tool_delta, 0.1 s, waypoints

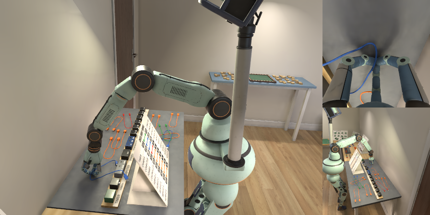R -325 835 996, -13 99 1, -81 -12 57, 0, tips 0 -8 133, 6 3 134, -7 4 134. Base. Camera 843, 2 41 91, 100 -4 0

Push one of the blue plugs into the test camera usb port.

R500500481501499501501t500503498i494497496m506497496 B501500500
